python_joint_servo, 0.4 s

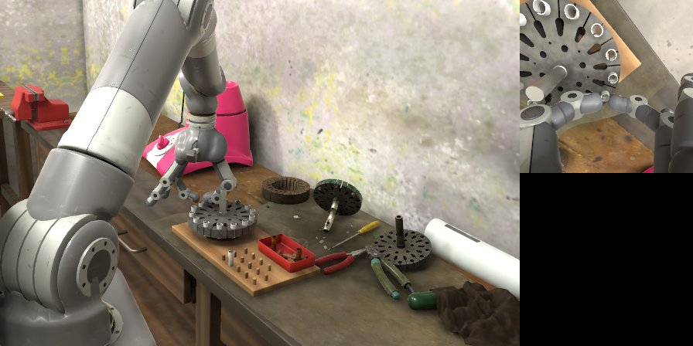R joints -40 41 20 84 -34 67 -98, 426 508 66, 0 0 -100, -81 58 0, 7, tips 0 -17 158, 30 107 171, 0 13 160, -30 96 176. Torso joints 632. Camera -4 -672 611, 41 84 -35, 91 -42 5
arm.servo_j([-0.706, 0.719, 0.354, 1.470, -0.592, 1.176, -1.714])
arm.gripper.move(0.007)
arm.move_thumb(0.000, -0.017, 0.158)
arm.move_index(0.030, 0.107, 0.171)
arm.move_middle(0.000, 0.013, 0.160)
arm.move_ring(-0.030, 0.096, 0.176)
torso.move(0.632)

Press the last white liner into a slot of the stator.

arm.servo_j([-0.674, 0.605, 0.369, 1.481, -0.590, 1.290, -1.766])
arm.gripper.move(0.021)
arm.move_thumb(0.000, -0.023, 0.158)
arm.move_index(0.030, 0.115, 0.165)
arm.move_middle(0.000, 0.021, 0.160)
arm.move_ring(-0.030, 0.114, 0.165)
